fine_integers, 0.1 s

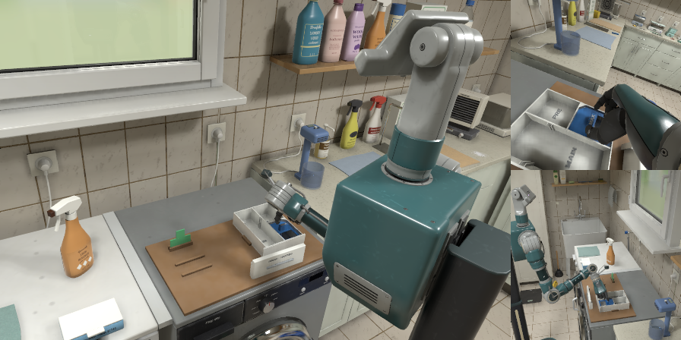R 488 -322 101, 36 -10 -93, -25 -97 1, 23, tips 15 21 124, 15 73 125, 7 44 65, -10 42 57, -22 41 52. Camera -130 594 896, 56 -67 -49, -73 -68 9
48772,-32155,10080,30062,-3831,5897,2258,1466,2118,12421,1451,7323,12490,665,4428,6460,-1037,4195,5740,-2206,4072,5176

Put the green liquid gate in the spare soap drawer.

48673,-32185,10797,30061,-3834,5867,2365,1475,1992,12424,1450,7307,12499,665,4435,7071,-998,4012,6149,-2104,3876,5636
